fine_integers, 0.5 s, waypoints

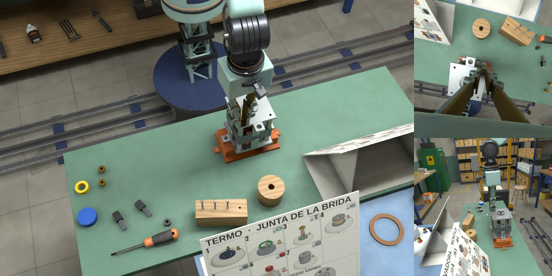R 852 -93 221, -1 0 -100, 7 -100 0, 15. Base. Camera 1534 -377 1286, -52 14 -85, 30 95 -3
85212,-9279,22129,31366,1139,-91,1470,0,0,0

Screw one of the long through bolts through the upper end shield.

85158,-9280,22116,30417,7698,-82,1471,1,59,1
